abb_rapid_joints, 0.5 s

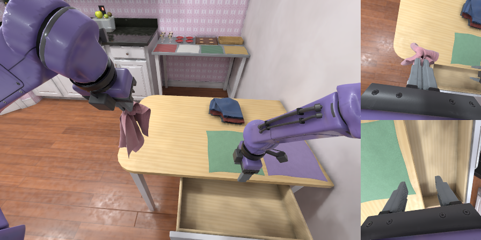R joints 155 -2 8 124 7 -37 -70, 413 -196 917, -1 0 -100, -100 0 1, 60. L joints 112 52 115 122 43 140 17, 415 171 1208, 47 0 -88, 0 -100 0, 5. Torso joints 731. Base. Head 5 45. Camera 133 7 1449, 70 6 -71, 9 -100 0
T_ROB_R: MoveAbsJ [155.3,-2.1,8.2,124.0,6.6,-36.7,-70.1], vmax, fine, tool0;
T_ROB_R: g_MoveTo 59.5;
T_ROB_L: MoveAbsJ [111.8,52.0,114.8,122.1,43.5,139.9,16.5], vmax, fine, tool0;
T_ROB_L: g_MoveTo 5.0;
Set_torso [731.1];
Set_base [0.0,0.0,0.0];
Set_head [5.0,45.0];

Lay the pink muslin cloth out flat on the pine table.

T_ROB_R: MoveAbsJ [155.9,-2.1,8.3,124.7,6.5,-36.3,-70.1], vmax, fine, tool0;
T_ROB_L: MoveAbsJ [112.2,52.1,115.0,122.6,43.7,140.3,16.7], vmax, fine, tool0;
T_ROB_L: g_MoveTo 6.9;
Set_base [91.9,0.2,0.3];
Set_head [5.1,45.0];
